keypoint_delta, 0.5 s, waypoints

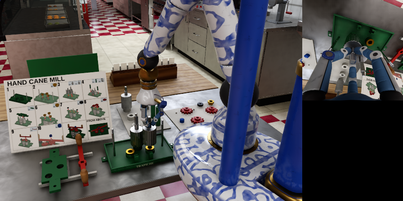R -13 539 900, 0 100 0, -100 0 -7, 9, tips 0 -12 146, 11 6 146, -11 7 147. Base. Camera 689, -1 44 90, 100 1 0

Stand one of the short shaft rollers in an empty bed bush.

R500507499509499502492500501t500522487i472484478m529482477 B500500500
